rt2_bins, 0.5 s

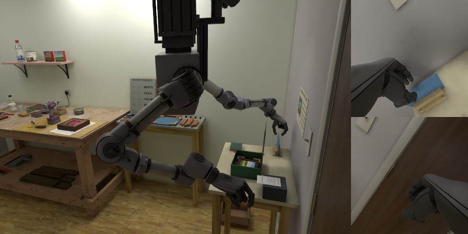R 238 -349 222, 40 -15 -91, 85 -31 42, 28, tips 15 26 125, 22 68 125, 5 68 125, -11 40 66, -27 38 59. L 635 483 146, 0 0 -100, -97 26 0, 27, tips 15 -26 124, 22 -67 125, 5 -68 126, -11 -40 66, -27 -38 60. Base. Camera 70 -1099 811, -8 94 -32, 100 8 -4

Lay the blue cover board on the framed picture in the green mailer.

0 128 128 128 128 128 128 181 128 128 128 128 128 128 128 128 128 128 128 128 128 128 128 128 128 110 128 128 128 183 128 128 128 128 128 128 128 128 128 128 128 128 128 128 128 128 128 128
